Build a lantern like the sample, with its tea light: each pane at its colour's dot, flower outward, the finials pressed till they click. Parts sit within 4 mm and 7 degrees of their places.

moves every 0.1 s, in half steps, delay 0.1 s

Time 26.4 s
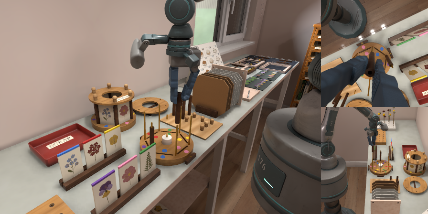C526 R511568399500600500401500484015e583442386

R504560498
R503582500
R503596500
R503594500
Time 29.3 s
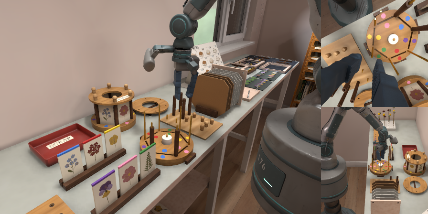C526 R517581440499600499401499484027e576448404

R521520605
R521524605501498498500
R520530600
R519538591
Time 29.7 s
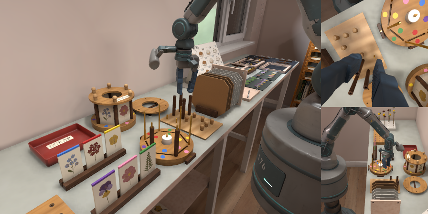C526 R521586463500600499401500483027e574453417

R516540572
R510536541
R506524516
R502510504
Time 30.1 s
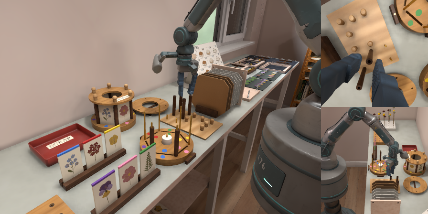C526 R524594476500600499401500483027e570461428

hold
hold
hold
R501514498
R504532498502500501500
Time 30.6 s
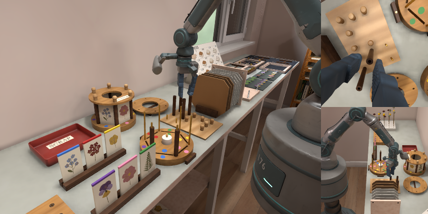C526 R524595476500600500401500483027e570462429

R504540498
R506534499
R506528499
R506520499
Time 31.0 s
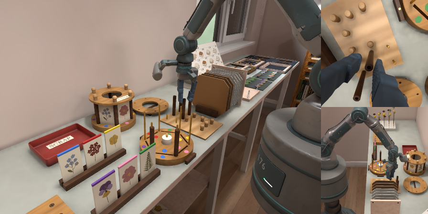C526 R524603477500600500401500483027e567465432

R504510498
hold
hold
R501496498500500500473
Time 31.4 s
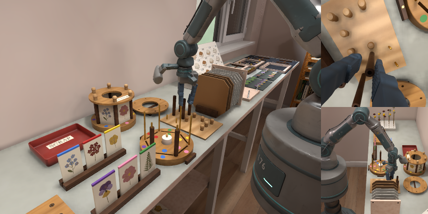C526 R525606477500600501401500483027e567467433

hold
hold
hold
hold
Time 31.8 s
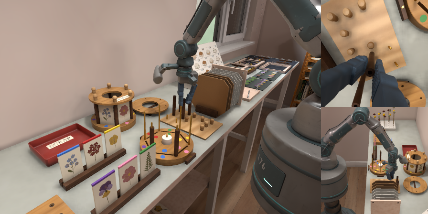C526 R525606477500600500401500483015e566467433

hold
R501494498
R501472498
R501446498
R497428490
R489422480
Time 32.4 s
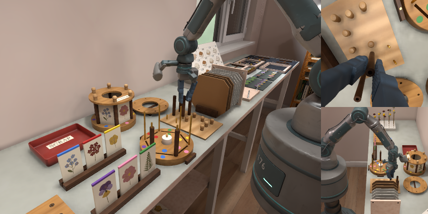C526 R524600477500600500401500483015e568464431

R473422462
R457426443
R446434428
R442440423
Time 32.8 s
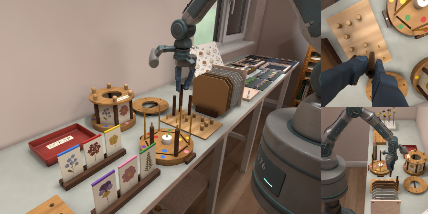C526 R519584469500600501401500484015e572456421

R442446423
R440450421
R439456420
R437458419
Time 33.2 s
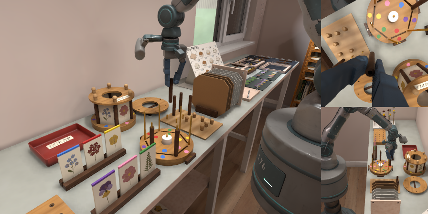C526 R504572450500600501401500483015e570452408

R436462416
R435468415
R438480418
R444492424
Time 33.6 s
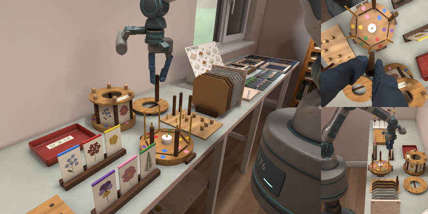C526 R492565435500600501401501483015e567452402

R460508445
R479518471
R495514489
hold
